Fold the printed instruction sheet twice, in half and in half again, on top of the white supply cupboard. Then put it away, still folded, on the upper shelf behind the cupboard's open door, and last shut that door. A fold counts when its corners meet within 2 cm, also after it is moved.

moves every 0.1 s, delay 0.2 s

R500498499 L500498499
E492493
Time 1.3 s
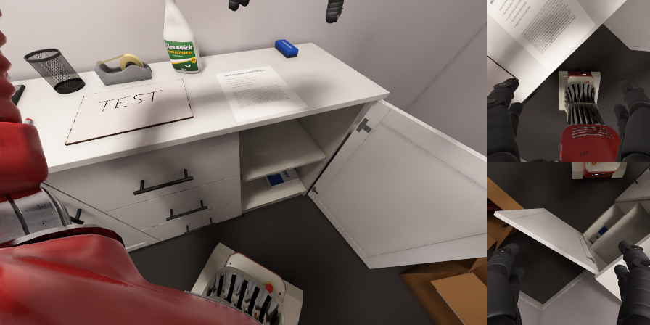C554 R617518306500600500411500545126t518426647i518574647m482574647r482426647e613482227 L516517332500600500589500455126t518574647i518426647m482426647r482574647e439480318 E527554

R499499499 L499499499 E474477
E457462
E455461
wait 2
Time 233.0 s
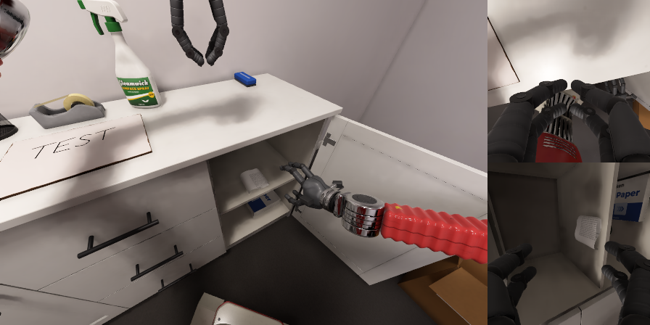C544 R542615341458547578523588459095t519444647i518555647m482555647r482445647e632561252 L482523347500600501597500524004t518510647i518490647m482490647r482510647e417503314 E516544

R500490499e495486496 L500490501499500500500e500485497
R500497500499500500500e497495498 L500496501e500493499
Re499501500
hold
hold
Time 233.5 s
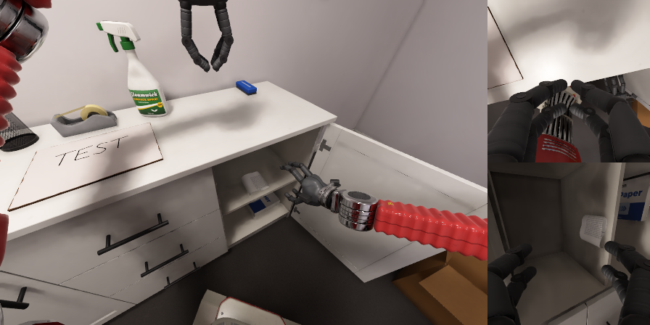C544 R543619344458548577523588458095t519444647i518555647m482555647r482445647e631563254 L483527352500600499597500524004t518510647i518490647m482490647r482510647e419504317 E516544

L500496497
R503496498499501501500t500503500i500498500m500499500r500502500 L500498499
R513487494496505505500t500506500i500494500m500495500r500505500
R523477490493509509500t500509500i500491500m500492500r500509500
R528474488491511510500t500510500i500489500m500489500r500511500
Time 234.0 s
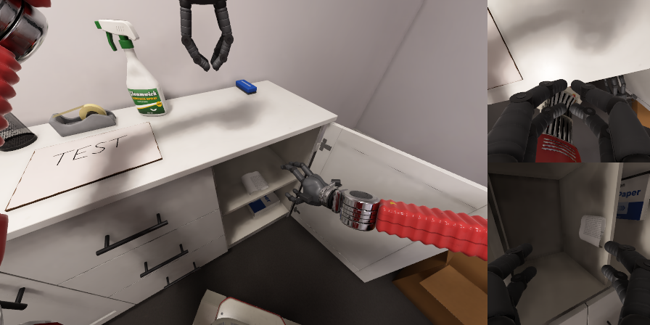C544 R544617343458548577521588457092t519446647i518555646m482555647r482445647e632563253 L483526351500600500597500524004t518510647i518490647m482490647r482510647e419504316 E516544

R528474488490511510500t500508500i500489500m500489500r500511500
R527474489490511511500t500505500i500488500m500488500r500511500
R528474488490512511500t500504500i500488500m500488500r500512500
R529474488490512511500t500505500i500488500m500488500r500512500
R527475489490511510500t500507500i500488500m500488500r500512500
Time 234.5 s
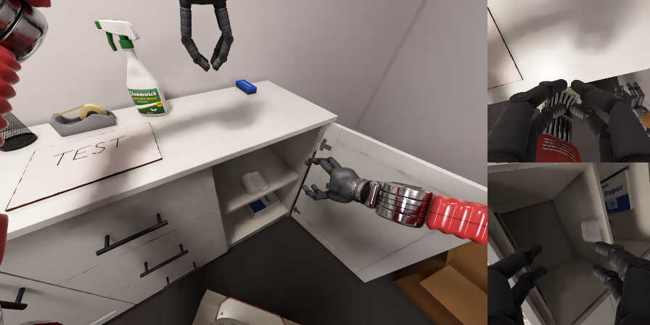C544 R560604337464554576493580440064t519458647i518539647m482539647r482461647e640552242 L483526351500600500597500524004t518510647i518490647m482490647r482510647e419504316 E516544

R528474489490511510500t500509500i500488500m500488500r500512500
R528476488491511510500t500510500i500488500m500488500r500512500
R528478488491511511500t500511500i500495500m500494500r500505500
R528478489490511511500t500511500i500495500m500495500r500505500
R528479489490511510500t500505500i500499500r500502500
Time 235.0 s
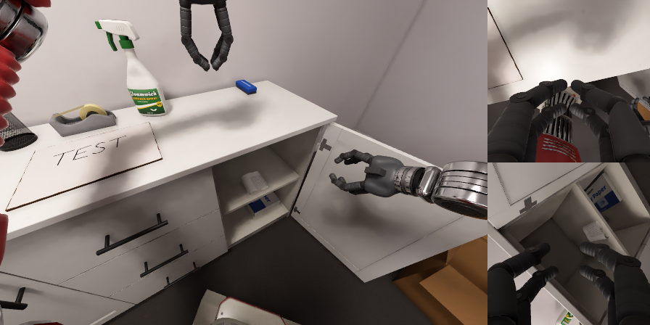C544 R577591330469561573461562432032t519472647i518520647m482521647r482479647e645540224 L483526351500600500597500524004t518510647i518490647m482490647r482510647e419504317 E516544

R529480489490511510500t500507497i500485495m500485495r500515495
R528481489490511511500t500501500i500499500m500499500r500501500
R527481489490511511500t500502500i500500501m500501500r500500501
R527481489491511510500t500509498i500490496m500490496r500510496
R529481488490512510500t500500501i500503501m500503501r500497501e501496484
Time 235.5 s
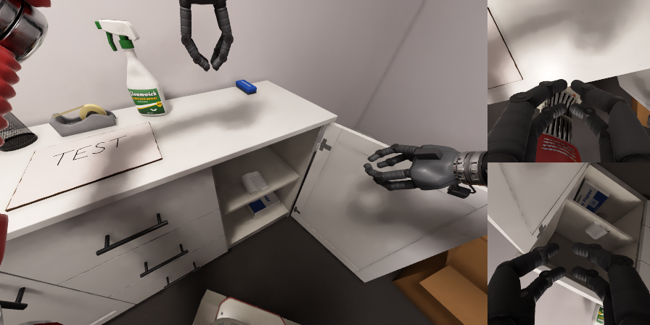C544 R593581325471569567436538433019t519480646i518515646m482515646r482485646e647538212 L483526351500600500597500524004t518510647i518490647m482490647r482510647e419504317 E516544

R529481488490512511500t500499501i500502501m500502501r500498501e500496486
R528481489491511511500t500497502i500509503m500508503r500492503
R532481491490511511500r500496501
R535482496490510510500
R539486509493508507500i500501500
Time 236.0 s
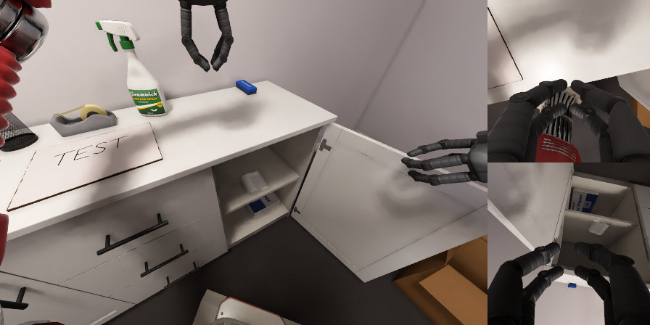C544 R607572319470574561419514443018t519482647i518516646m482516646r482484647e647537205 L483527352500600500597500524004t518510647i518490647m482490647r482510647e419504317 E516544

R544490521496506504500m500501500
R544495529498503502500
R542498533e497490533 Le500500500
R540498534e495490536
R540499534e493494538
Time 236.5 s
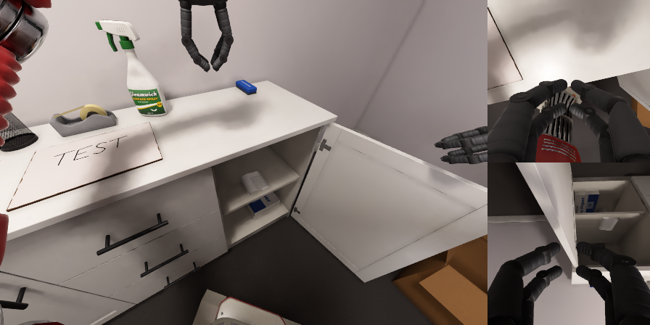C544 R630568328468576556413500451020t519482647i518518647m482518647r482482647e646535212 L483527352500600500597500524004t518510647i518490647m482490647r482510647e419504317 E516544

R537508531e492499537
R532517526
R519530515
R508539506
R501542500
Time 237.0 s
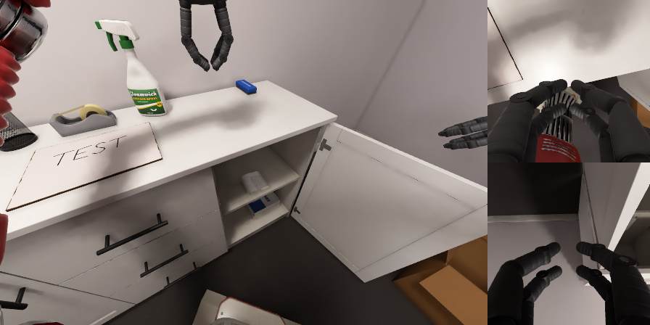C544 R649573345468576556413500451020t519482647i518518647m482518647r482482647e643533232 L483526351500600500597500524004t518510647i518490647m482490647r482510647e419504316 E516544

R499542498e502514499
R499544498e501515501
R499539498e500514501
R499522499
R499506499
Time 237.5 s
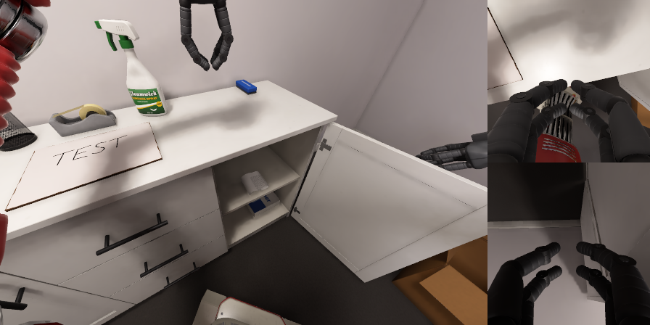C544 R650597345469576557412500452020t519482647i518518647m482518647r482482647e643541234 L483526351500600500597500524004t518510647i518490647m482490647r482510647e419504316 E516544

hold
hold
R493498491
R486499483
R484499480
R483499480
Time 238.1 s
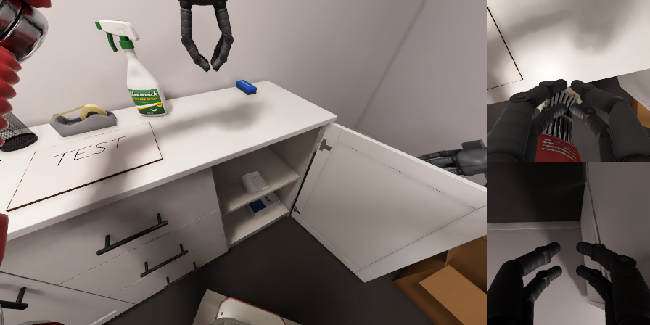C544 R648601344469576557412500452020t519482647i518518647m482518647r482482647e643544232 L483527352500600500597500524004t518510647i518490647m482490647r482510647e419504316 E516544

R482500481
R483499482
R481499482
R479499482
R476499482501500501500
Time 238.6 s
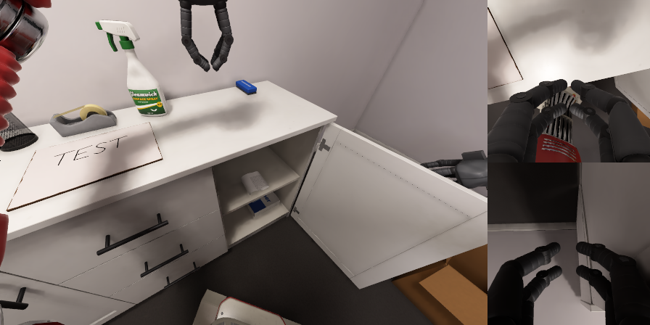C544 R638602333469576557412501452019t519482647i518518647m482518647r482482647e646543218 L483527352500600500597500524004t518510647i518490647m482490647r482510647e419504317 E516544

R473500480
R468500479
R465500480501499501500
R461500481
R460500483501500501500e500499490
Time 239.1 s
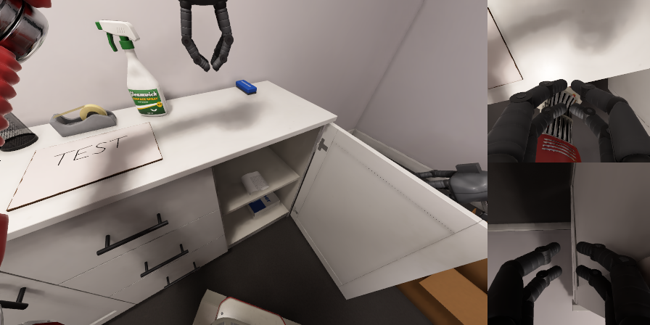C544 R623602323469575558412500452020t519482647i518518647m482517647r482482647e647544207 L483527352500600500597500524004t518510647i518490647m482490647r482510647e419504317 E516544

R457500485502500501500e500498493
R456500487502500501500e500499497
R455500490502500501500
R455500493503500502500
R455501496503499502500
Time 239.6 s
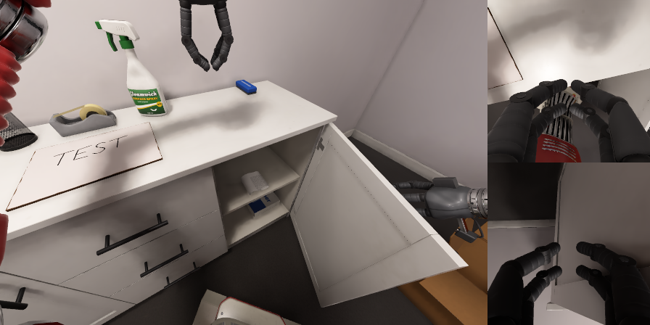C544 R600603315468573560412501452020t519482647i518518647m482518647r482482647e647544204 L483526352500600500597500524004t518510647i518490647m482490647r482510647e419504317 E516544

R455501498502499502500
R455500502503500502500
R456500504503500502500e497502533
R456500507503500502500m500501500
R456500510504500502500
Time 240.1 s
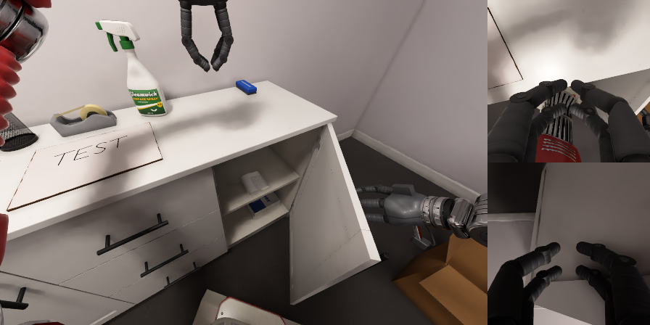C544 R578604314465569563412500452020t519482647i518518647m482517647r482482647e647545213 L483527352500600500597500524004t518510647i518490647m482490647r482510647e419504317 E516544

R457501513504500502500
R458501516504500502500
R459500519504500502500
R461500520504500502500
R465500522505500503500e480515538
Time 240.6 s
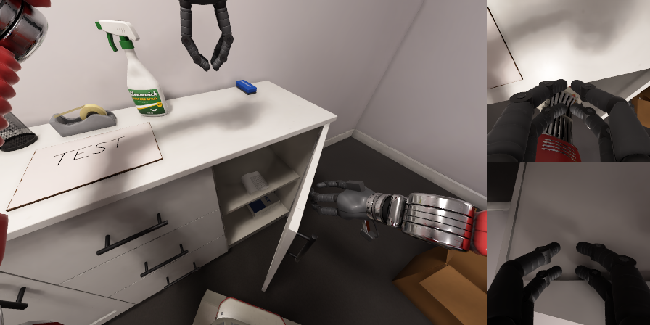C544 R554605321463564567413500451020t519482647i518518647m482517646r482482647e642550235 L483526351500600500597500524004t518510647i518490647m482490647r482510647e419504317 E516544

R468500523505501503500
R473500522504501502500
R476500520503500502500
R479500519503500502500
R482500518504500501500
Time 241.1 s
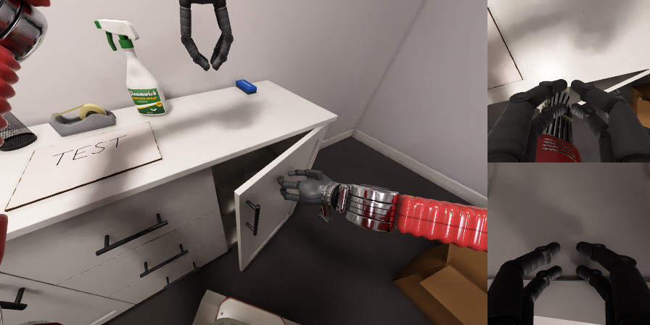C544 R534605334460556572412500452020t519482647i518518647m482518646r482482647e630559257 L483526351500600500597500524004t518510647i518490647m482490647r482510647e419504316 E516544

R485500516503500501500
R488499515503500501500
R489499514503500501500
R490499511502500501500
R494498506501500501500
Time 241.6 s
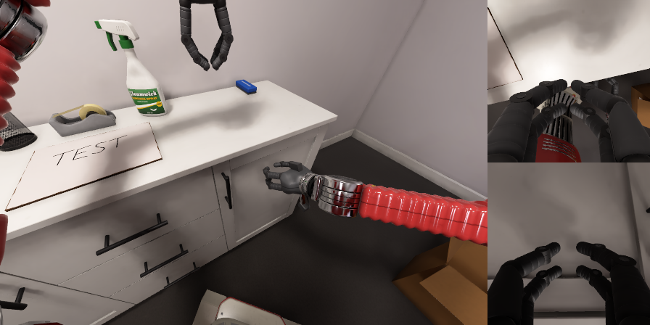C544 R526606344459551575412501452020t519482647i518518647m482518646r482482647e622564265 L483526351500600500597500524004t518510647i518490647m482490647r482510647e419504316 E516544

hold
hold
hold
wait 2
R505492490t500497500i500503500m500503500r500497500 Lt500503500i500497500m500497500r500503500
R511484480t500493500i500507500m500507500r500493500 Lt500506500i500494500m500494500r500506500
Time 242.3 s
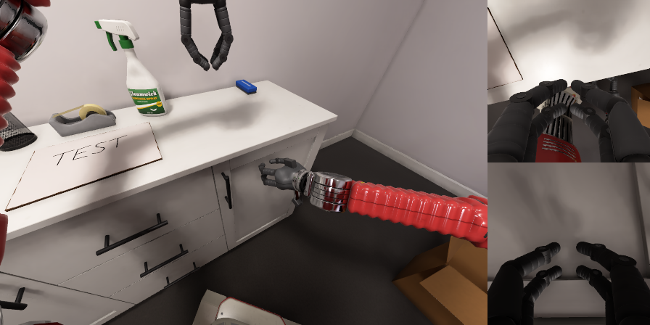C544 R524606346458550576412500452020t519482647i518518647m482518646r482482647e621565266 L483526351500600500597500524004t518510647i518490647m482490647r482510647e419504316 E516544

R513481477t500491500i500510500m500510500r500490500 Lt500509500i500491500m500491500r500509500
R512481477t500489500i500511500m500511500r500489500 Lt500511500i500489500m500489500r500511500
R511482478t500489500i500512500m500512500r500488500 Lt500511500i500488500m500488500r500512500
R512482478e515486483 Lt500509500i500490500m500490500r500510500
R512482477e515485482 Lr500506500
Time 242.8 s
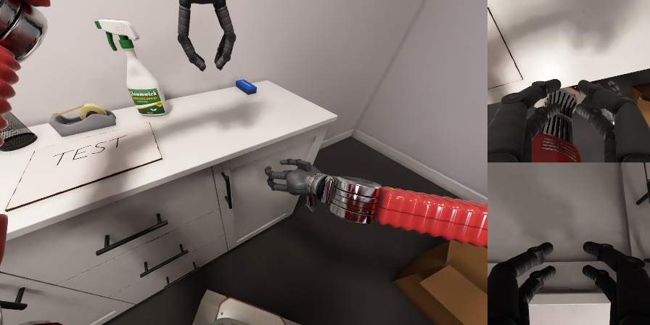C544 R530597335458550576412500452046t519469647i518530647m482530647r482470647e629560258 L483526351500600500597500524029t518523647i518478647m482478647r482522647e419504316 E516544

R511484479
R507489487
hold
hold
hold
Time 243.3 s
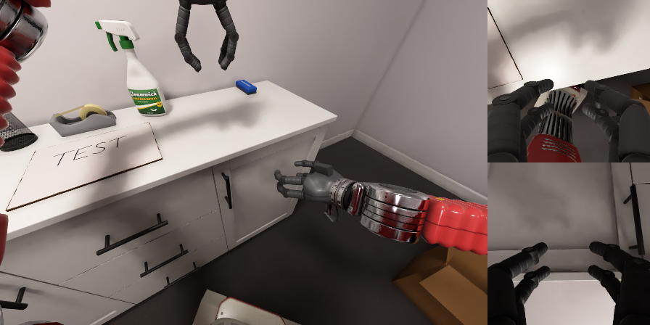C544 R535591327458550576412500452054t519465647i518535647m482535646r482465647e635555251 L483526351500600500597500524040t518528647i518472647m482472647r482528647e419504317 E516544

hold
hold
hold
hold
hold
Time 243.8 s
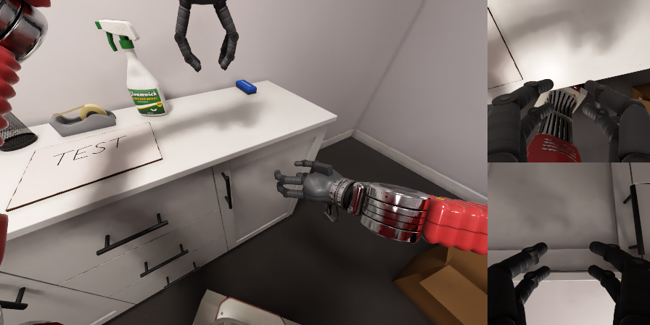C544 R534591327458550576412500452054t519465647i518535647m482535646r482465647e635555251 L483526351500600500597500524040t518528647i518472647m482472647r482528647e419504316 E516544

hold
hold
hold
hold
hold
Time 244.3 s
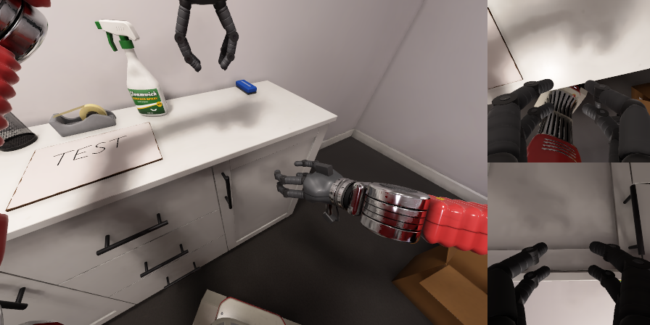C544 R534591327458550576412500452054t519465647i518535647m482535646r482465647e635555251 L483526351500600500597500524040t518528647i518472647m482472647r482528647e419504316 E516544

done
